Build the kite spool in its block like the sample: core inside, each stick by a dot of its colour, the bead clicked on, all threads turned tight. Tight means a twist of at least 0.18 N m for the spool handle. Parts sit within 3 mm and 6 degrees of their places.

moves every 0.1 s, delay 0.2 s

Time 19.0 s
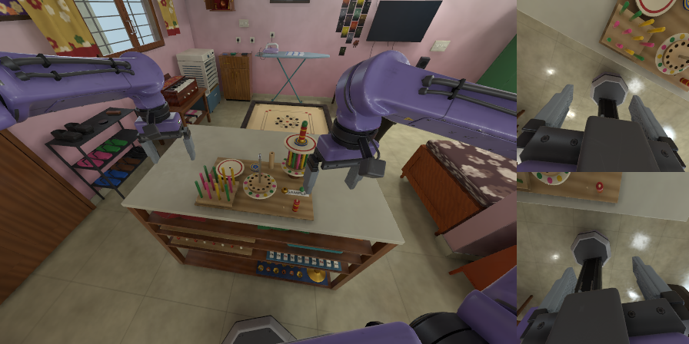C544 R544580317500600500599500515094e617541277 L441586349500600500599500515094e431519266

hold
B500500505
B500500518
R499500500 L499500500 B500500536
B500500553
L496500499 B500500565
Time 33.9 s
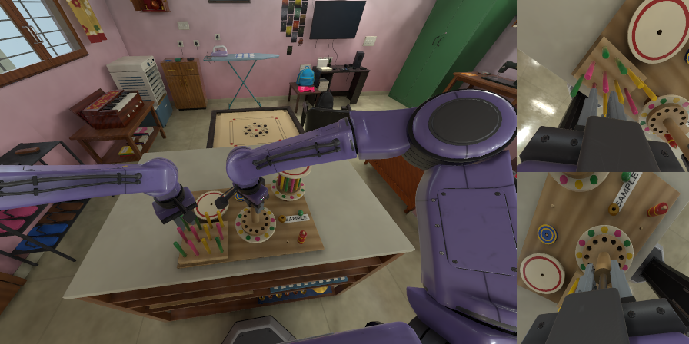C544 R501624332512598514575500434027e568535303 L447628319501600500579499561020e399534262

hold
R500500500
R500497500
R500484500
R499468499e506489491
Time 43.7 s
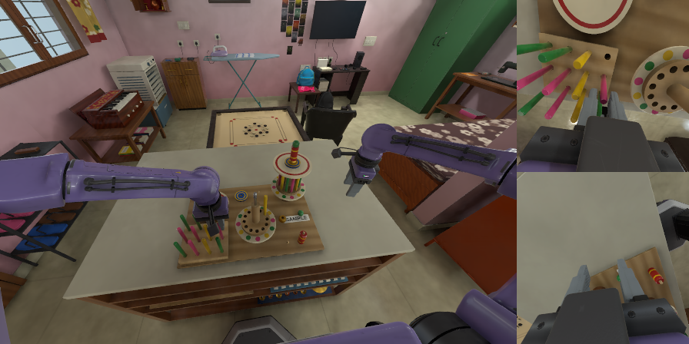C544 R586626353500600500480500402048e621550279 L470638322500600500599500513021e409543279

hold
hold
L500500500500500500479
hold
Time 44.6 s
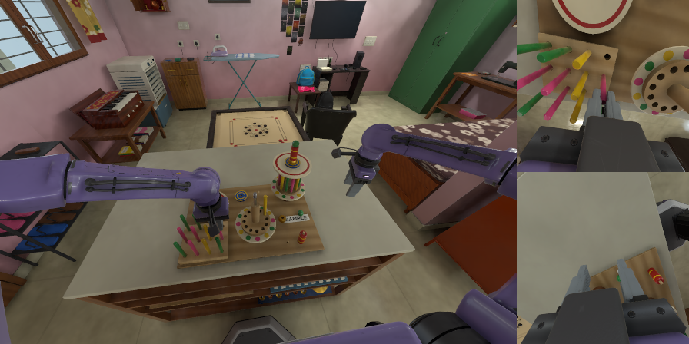C544 R586625353500600500480500402048e621550279 L470638322500600500599500513011e409543280

L510450499e503480487
L522449498e512480491
L538458497e526482500
L551469497e537485507
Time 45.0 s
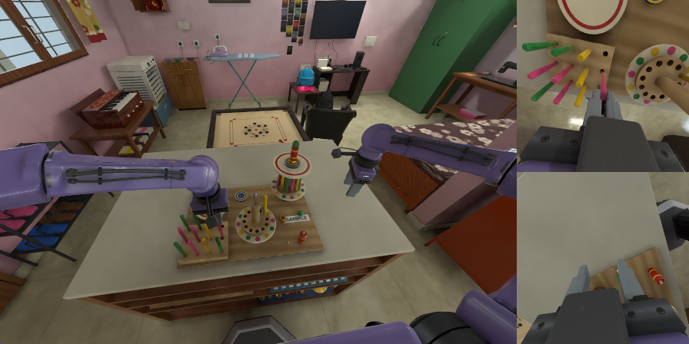C544 R586626353500600500480500402048e621550279 L471626322500600500599499513011e408539276

L560479498e546489513
L563485501e550494514
L563488505e552500515
L560491510e552505515
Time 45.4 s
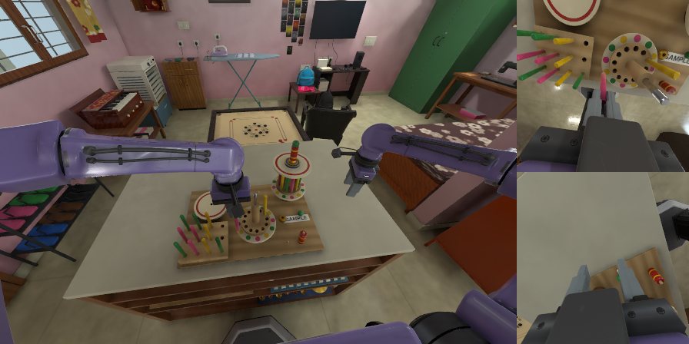C544 R586626353500600500480500402048e621550279 L489615321500600500599500513011e420533278

L549495519e545510515
L536500526e537515514
L518507527e523517513
L505512523
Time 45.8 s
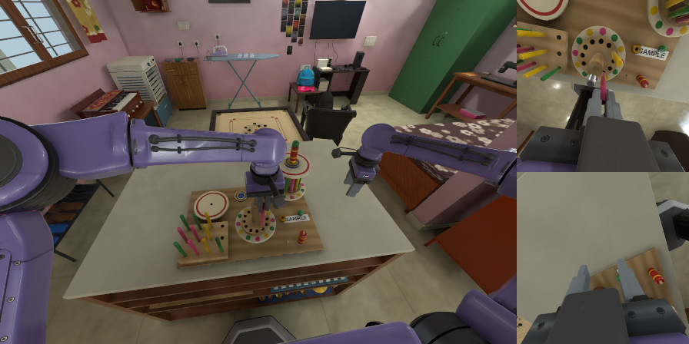C544 R586626353500600500480500402048e621550280 L508612325500600499599501513011e438534283

L498511515
L497506507
hold
hold
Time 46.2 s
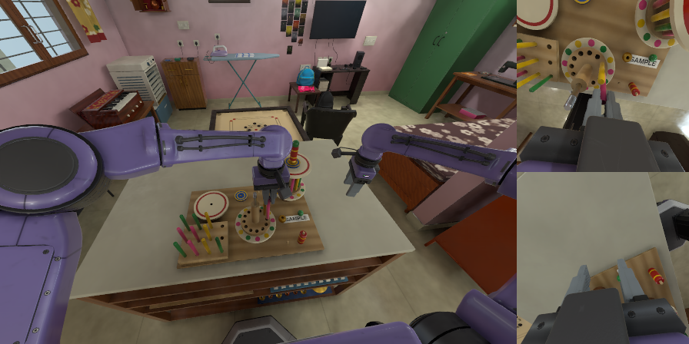C544 R586625353500600500480500402048e621550279 L511615332500600500599500513011e444539287

hold
L499502500
L499505500
L499507500
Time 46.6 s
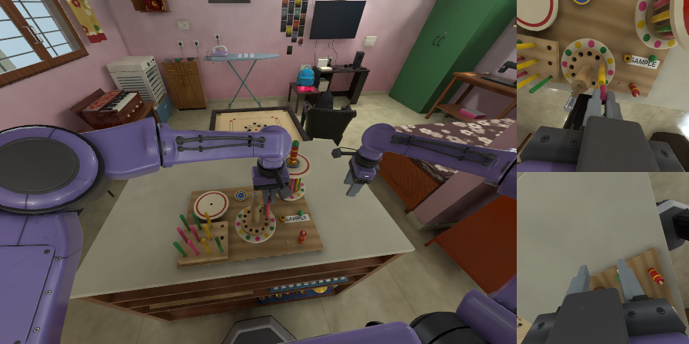C544 R586625353500600500480500402048e621550279 L511615333500600500599500513011e444539287

L500508500
L500510500
L500511500
L500509500
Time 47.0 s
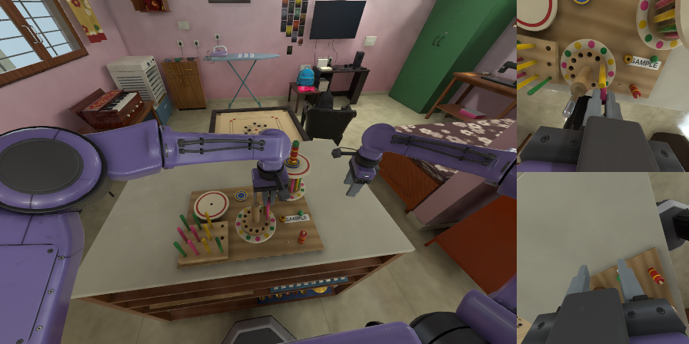C544 R586625353500600500480500402048e621550279 L511618333500600500599500513011e444540287

hold
hold
hold
L499500499500501500510
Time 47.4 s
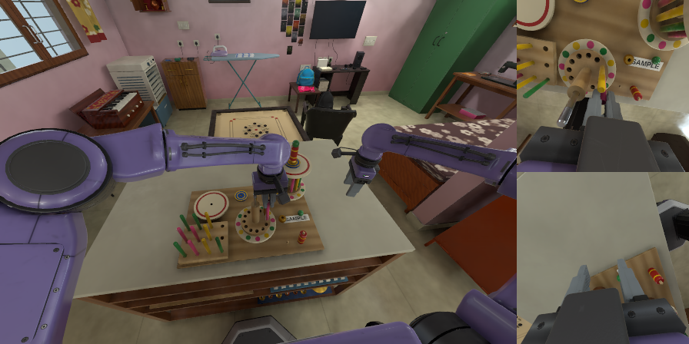C544 R586625353500600500480500402048e621550279 L511620333500600500599500513011e444541288

hold
hold
L500499500
L500496500
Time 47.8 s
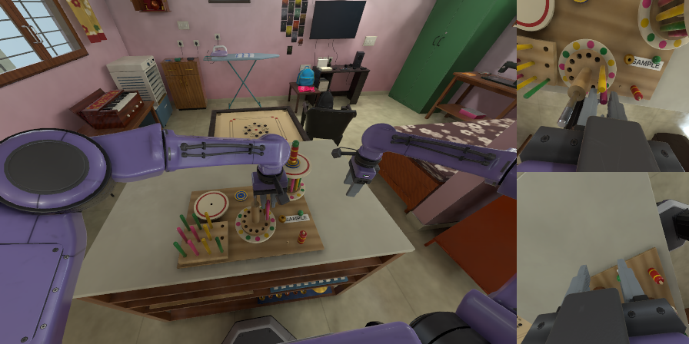C544 R586625353500600500480500402048e621550279 L511621332500600500599500512021e444541288

L500481499
L500464496e496487492
L498455486500501500500e491480487
L494460475500504500500e485479485
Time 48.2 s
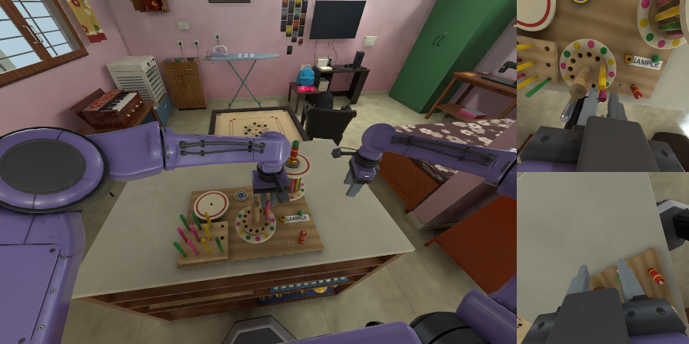C544 R586625353500600500480500402048e621550279 L511617332500600500599500512021e444540287

L485477464500509500500e474480483
L475495460500513500500e464486485
L463513462499517500500e455495489
L453524468499518501500e450503491
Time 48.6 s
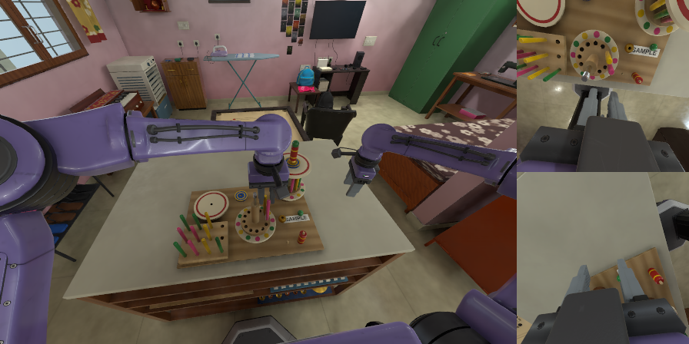C544 R586626353500600500480500402048e621550280 L508605324500600501600500506021e439533282

L447531475499519501500e448511493
L445533481499519501500e447517493
L445535487500519500500e448522492
L447538491500518500500e452526492
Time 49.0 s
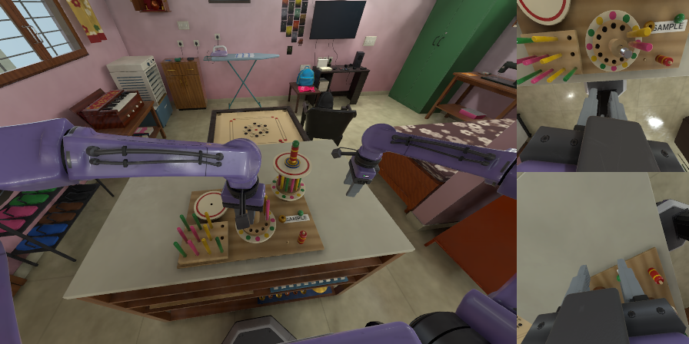C544 R586626353500600500480500402048e621550279 L493613313500600500599500485021e422533279

L453543495500515500500e460528495
L463545498499511501500e470527499
L477543499e485523505
L490537500
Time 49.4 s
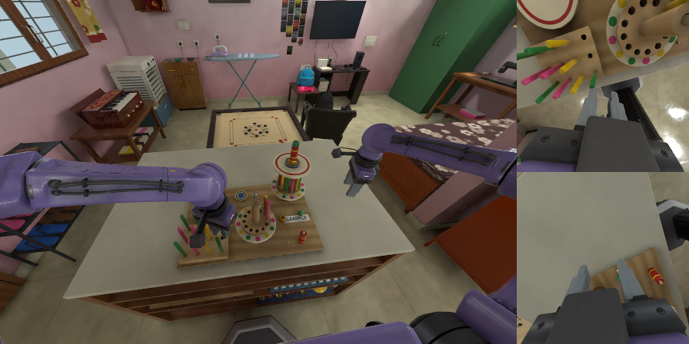C544 R586625353500600500480500402048e621550279 L475626310501600501593500464021e405541276

L498523500
hold
hold
L499500499
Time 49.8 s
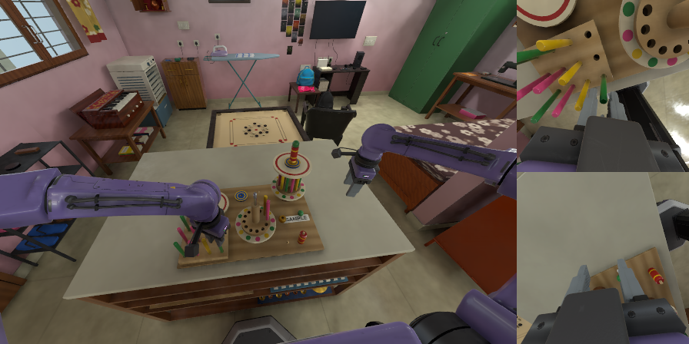C544 R586626353500600500480500402048e621550279 L471638310500600500592500461021e401548278

hold
L500500500500500500479
hold
hold
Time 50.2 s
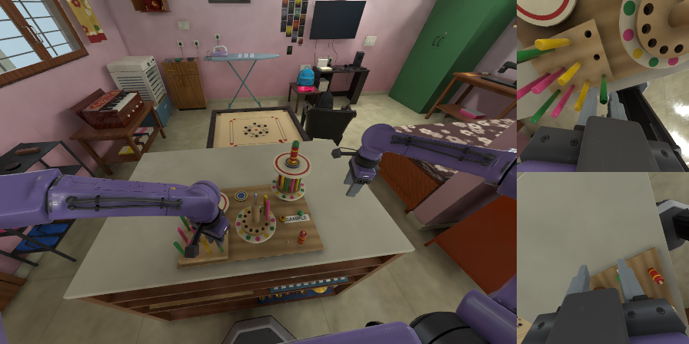C544 R586626353500600500480500402048e621550279 L471638310500600500592500462021e402548278

hold
L500497500
L500483500
L502466500e498486489
L509454498e502480488
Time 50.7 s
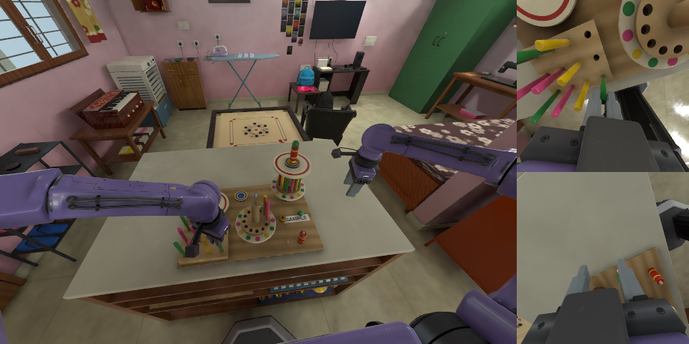C544 R586626353500600500480500402048e621550279 L471638310500600500592500461011e402548278

L519452496e510478492
L535460494500500500500e524477501
L547469495e536480509
L555479500e545485516
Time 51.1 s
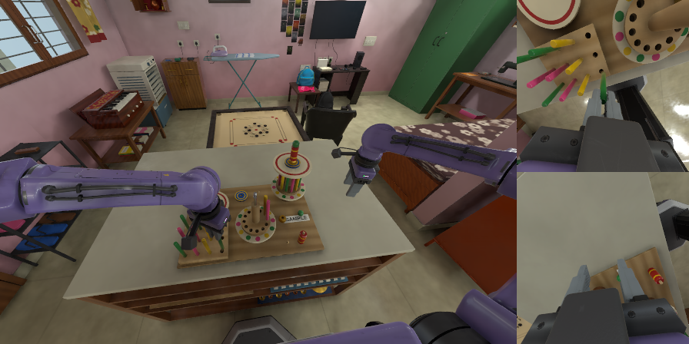C544 R586625353500600500480500402048e621550280 L473625309500600500592500461011e403542274

L557484508e549491519
L554488520e549498520
L549491531e547505520
L541494539e543511519
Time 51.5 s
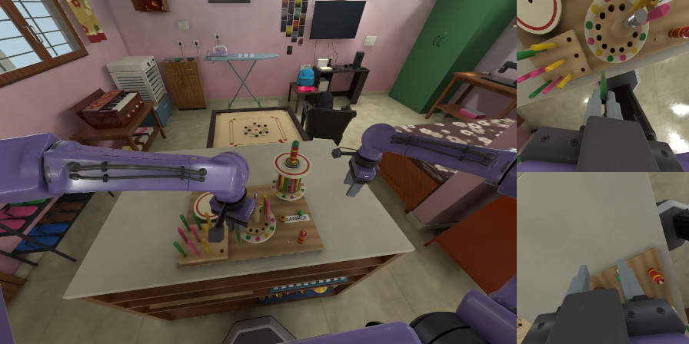C544 R586625353500600500480500402048e621550279 L491615309499600500592501462011e417536279

L533498541e537514517
L523504534
L514509524
L506509513
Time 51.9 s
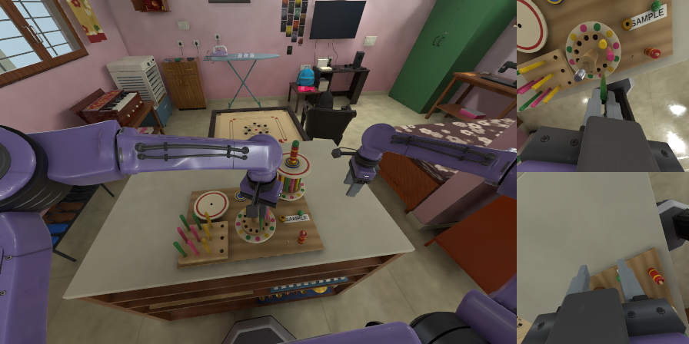C544 R586625353500600500480500402048e621550279 L506612321499600499592500461011e433538286

hold
hold
hold
hold
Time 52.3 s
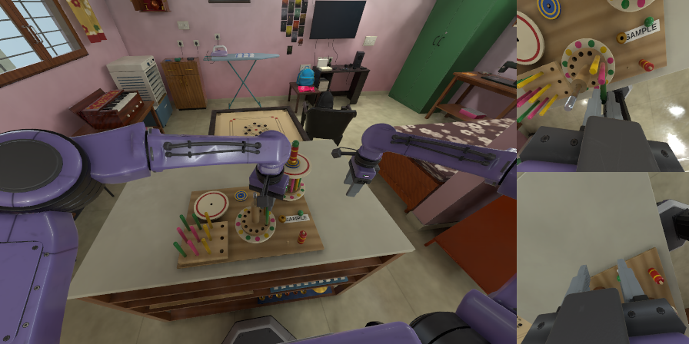C544 R586625353500600500480500402048e621550279 L510615327500600500592500461011e438542288

L500502500
L499505500
L499507500
L499508500
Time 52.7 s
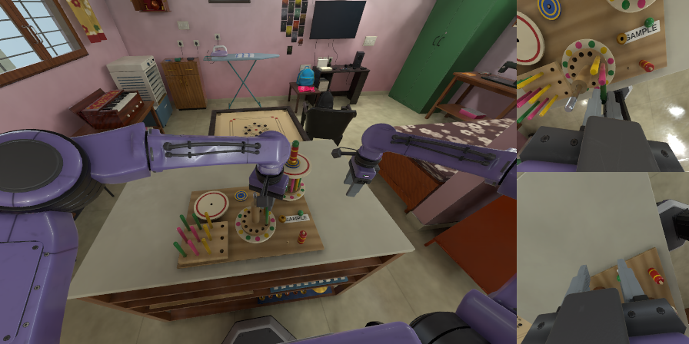C544 R586625353500600500480500402048e621550279 L510615327500600500592500462011e438542288

L500510500
L500511500
L500509499
hold
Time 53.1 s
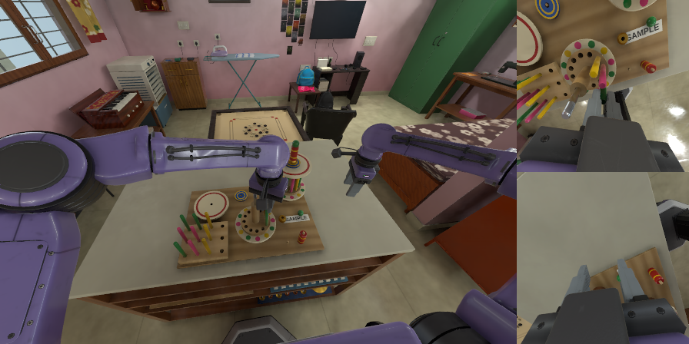C544 R586625353500600500480500402048e621550279 L510619327500600500592500462011e438543289

hold
hold
L500500500500500500510
hold
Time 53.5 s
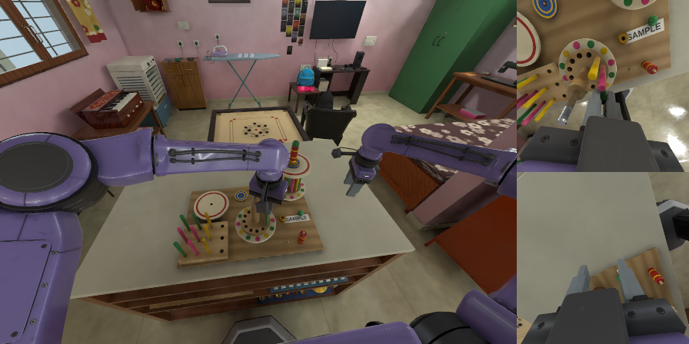C544 R586625353500600500480500402048e621550279 L510620327500600500592500462011e438543289

L500497500
L499484499e497495497
L498469497e494489493
L491466490
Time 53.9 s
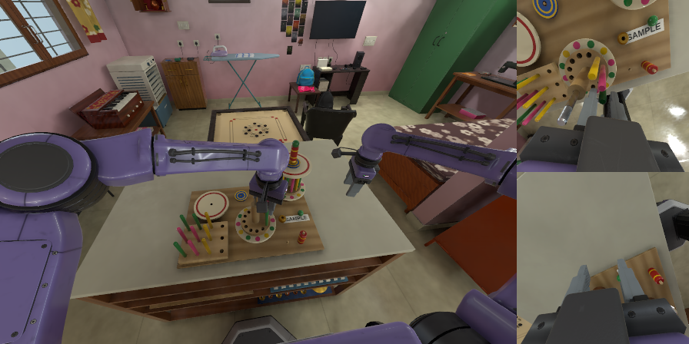C544 R586625353500600500480500402048e621550279 L510620327500600500592500462021e438543289

L481474482500501500500
L465489477500504500500
L451501477500509500500e449496485
L441513481499514500500e441508487
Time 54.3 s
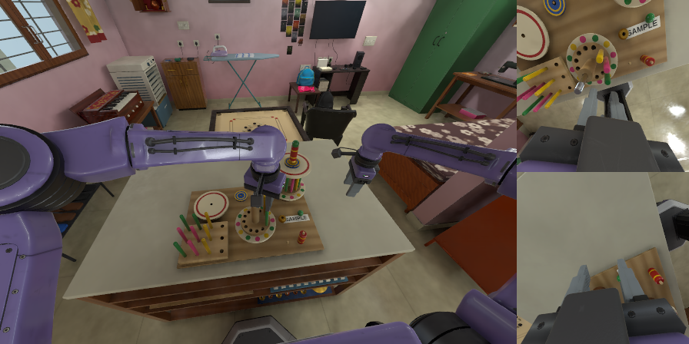C544 R586626353500600500480500402048e621550279 L506610323500600500592500461021e434539286

L438520485499518500500e440517487
L438525491499520500500e443522486
L439527496500521501500e446526484
L440530502500522501500e451530484
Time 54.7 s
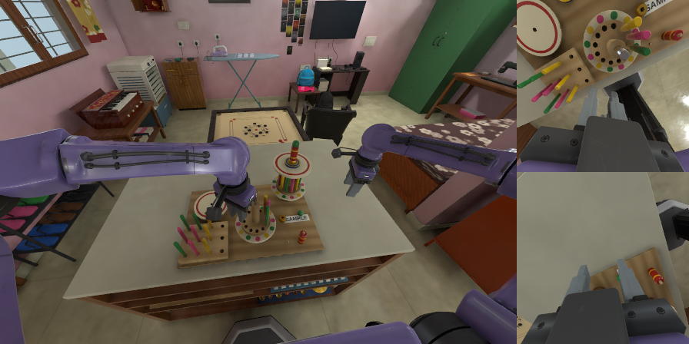C544 R586625353500600500480500402048e621550279 L487614317501600500584500446021e416539281

L443533506500521501500e457533485
L451536511499518501500e467532489
L462539513499513501500e479529495
L478538510e489524501
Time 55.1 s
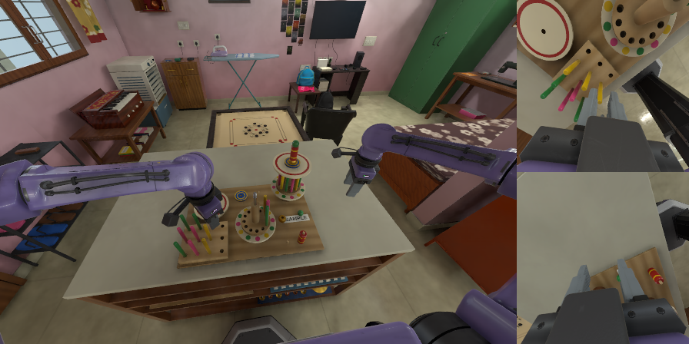C544 R586625353499600500480500402048e621550279 L466624317501600501568500426021e397549275

L491534506500503500500
L499522501
hold
hold
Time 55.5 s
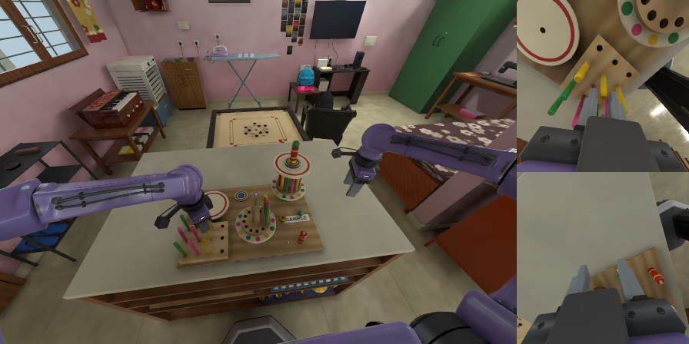C544 R586626353500600500480500402048e621550279 L458637321500600499561499421021e392559274

hold
hold
L500500500500500500479
hold
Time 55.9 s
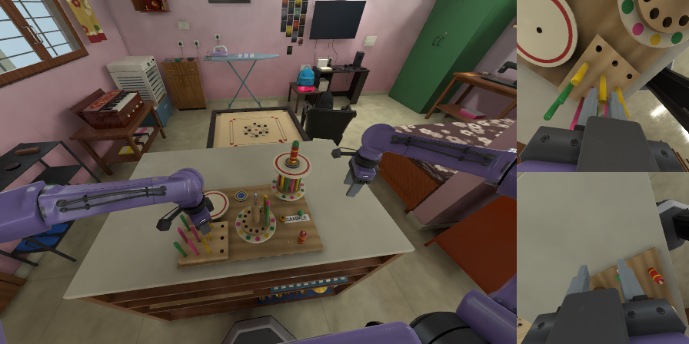C544 R586626353500600500480500402048e621550279 L459639320500600500561500421021e392560275

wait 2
L500497500
L500482500
L502465501
L511452501e507477496
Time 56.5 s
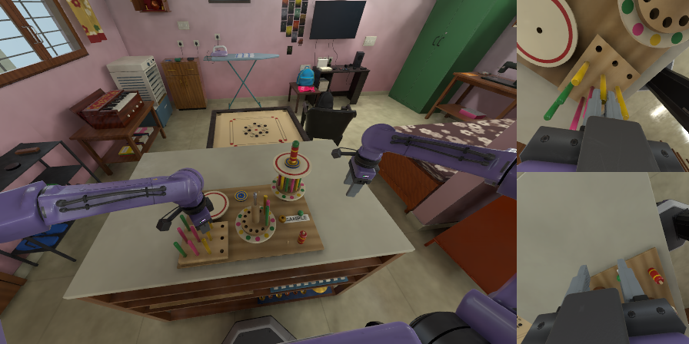C544 R586626353500600500480500402048e621550279 L459638320500600500561499421011e392560275

L522450500e515475502
L537459497500500501500e525476510
L548469494e533477516
L556481490e539480519
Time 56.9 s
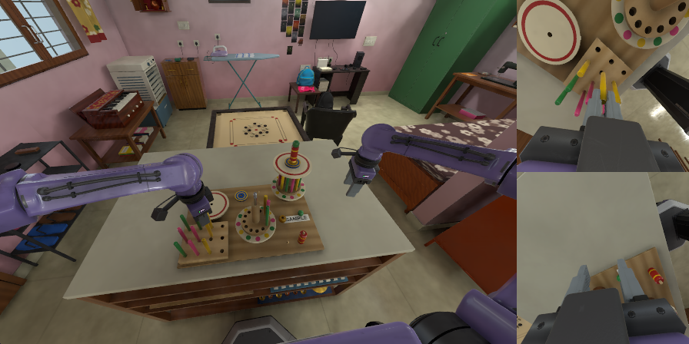C544 R586625353500600500480500402048e621550280 L462624321501600500561500421011e394553274

L559488488e542484520
L561492492e546487520
L560494499e549492521
L557495509e550497520
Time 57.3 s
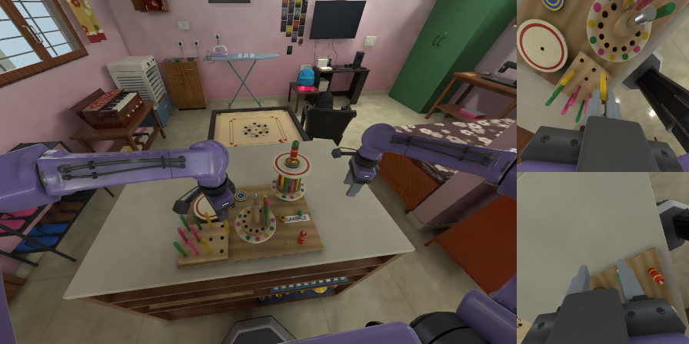C544 R586625353500600500480500402048e621550279 L480616318499600500561500421011e407545280

L551498515e547502517
L538502516e536506513
L525506513
L512506508
